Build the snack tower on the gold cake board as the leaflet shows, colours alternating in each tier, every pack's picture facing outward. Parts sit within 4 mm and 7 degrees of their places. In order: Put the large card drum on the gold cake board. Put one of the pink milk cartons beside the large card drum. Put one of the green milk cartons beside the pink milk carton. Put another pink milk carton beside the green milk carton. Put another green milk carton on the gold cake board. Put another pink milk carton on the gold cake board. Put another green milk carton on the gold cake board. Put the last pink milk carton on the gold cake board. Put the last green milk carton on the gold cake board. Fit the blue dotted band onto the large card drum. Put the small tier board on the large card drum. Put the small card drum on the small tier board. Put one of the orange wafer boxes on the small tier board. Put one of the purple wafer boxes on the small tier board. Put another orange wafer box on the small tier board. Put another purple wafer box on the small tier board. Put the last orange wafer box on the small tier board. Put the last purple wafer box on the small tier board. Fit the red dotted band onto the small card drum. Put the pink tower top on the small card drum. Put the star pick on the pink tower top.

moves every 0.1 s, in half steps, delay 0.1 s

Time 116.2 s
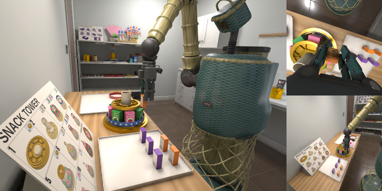C517 R508554437500600499533499406035e559416511

R478470537e412532625
R476468541e413544627
R473468546e417554627
R473478544500502500500e424558612
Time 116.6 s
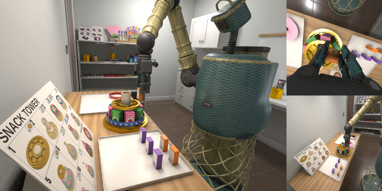C517 R502548446500600500533500406035e540423539

R478502537e443548574
R486520525502500501500e468528534
R494524511
R499520502
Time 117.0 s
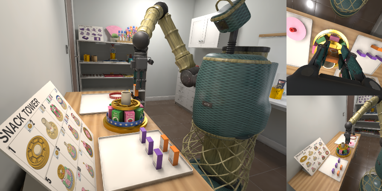C517 R497547455500600500532500405035e527433556

R500512500
R500506500
hold
hold
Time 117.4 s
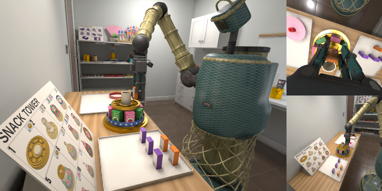C517 R497550455500600500532500405035e526433555

R503508499
R503518499
R501528498
R501532498
